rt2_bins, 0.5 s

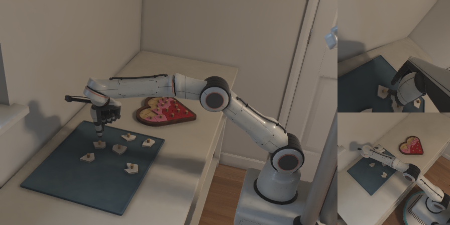R 796 31 865, -1 0 -100, 25 -97 0, 6, tips 21 47 176, 22 86 178, 9 62 105, -14 57 94, -30 55 85. Base. Camera 158 1271 1775, 24 -83 -50, -95 -31 7

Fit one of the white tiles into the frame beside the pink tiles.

0 130 132 122 128 127 132 243 128 128 128 128 128 128 128 128 128 128 128 128 128 128 128 128 128 128
